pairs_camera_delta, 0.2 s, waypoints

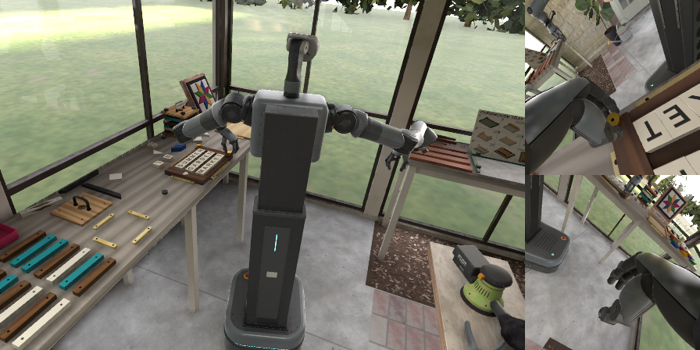R 713 -39 1764, -6 87 50, -94 -22 27, 44, tips 17 17 124, 26 77 125, 6 77 124, -13 40 67. L -187 -131 1867, -8 86 51, -95 -23 24, 19, tips 16 -28 123, 25 -64 124, 6 -63 124, -14 -43 57. Base. Camera 1744, 8 -86 -51

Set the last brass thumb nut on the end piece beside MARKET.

R: position x=+0 y=+0 z=+0 rotation rx=+0.2 ry=-0.4 rz=-0.3 grip=+1 thumb thumb_x=+0 thumb_y=+0 thumb_z=+0 index index_x=+0 index_y=+0 index_z=+0 middle middle_x=+0 middle_y=-1 middle_z=+0 ring ring_x=+0 ring_y=+0 ring_z=-2 | L: position x=-1 y=+0 z=+0 rotation rx=-3.2 ry=+31.6 rz=+19.1 grip=-15 thumb thumb_x=+2 thumb_y=-13 thumb_z=-3 index index_x=-1 index_y=+7 index_z=-2 middle middle_x=+0 middle_y=+6 middle_z=-2 ring ring_x=+0 ring_y=+0 ring_z=+0 | base forward=+0 left=+0 turn_left=+0.0
